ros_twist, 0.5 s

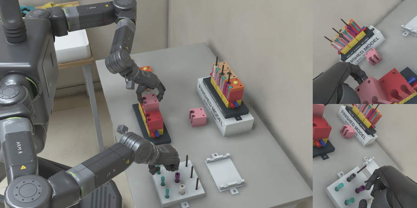R 443 -282 118, 1 0 -100, 85 53 1, 11, tips 17 28 106, 18 65 108, 7 44 74, -10 40 66, -21 39 60. L 421 30 144, 0 6 -100, -98 -19 -1, 51, tips 15 -14 124, 23 -80 125, 6 -80 125, -10 -43 56, -22 -42 51. Base. Camera 381 -965 1037, 5 73 -68, 100 -7 -1

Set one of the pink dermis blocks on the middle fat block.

right_twist: {linear: {x: 0.000, y: 0.000, z: 0.000}, angular: {x: 0.00, y: 0.00, z: 0.00}}
right_gripper: {position: 0.011}
right_thumb: {thumb_x: 0.000, thumb_y: 0.000, thumb_z: 0.000}
right_index: {index_x: 0.000, index_y: 0.000, index_z: 0.000}
right_middle: {middle_x: 0.000, middle_y: 0.000, middle_z: 0.000}
right_ring: {ring_x: 0.000, ring_y: 0.000, ring_z: 0.000}
right_little: {little_x: 0.000, little_y: 0.000, little_z: 0.000}
left_twist: {linear: {x: 0.000, y: -0.001, z: -0.063}, angular: {x: 0.00, y: -0.01, z: 0.00}}
left_gripper: {position: 0.036}
left_thumb: {thumb_x: 0.000, thumb_y: 0.000, thumb_z: 0.000}
left_index: {index_x: 0.000, index_y: 0.000, index_z: 0.000}
left_middle: {middle_x: 0.000, middle_y: 0.000, middle_z: 0.000}
left_ring: {ring_x: -0.002, ring_y: 0.000, ring_z: 0.000}
left_little: {little_x: 0.000, little_y: 0.000, little_z: 0.000}
cmd_vel: {linear: {x: 0.000, y: 0.000}, angular: {z: 0.000}}
